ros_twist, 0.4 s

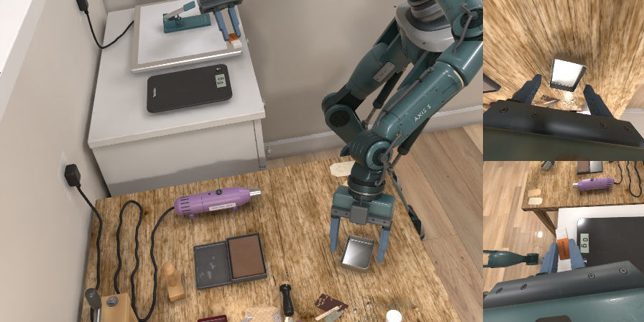R 516 165 986, -14 64 -75, 97 22 1, 21. L 355 737 782, 20 33 -92, -87 49 -1, 82. Camera 558 1373 1628, -1 -75 -66, -98 12 -12

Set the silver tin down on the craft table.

right_twist: {linear: {x: 0.000, y: 0.000, z: 0.000}, angular: {x: 0.00, y: 0.00, z: 0.00}}
right_gripper: {position: 0.000}
left_twist: {linear: {x: 0.005, y: 0.008, z: -0.034}, angular: {x: 0.01, y: 0.01, z: 0.01}}
left_gripper: {position: 0.071}
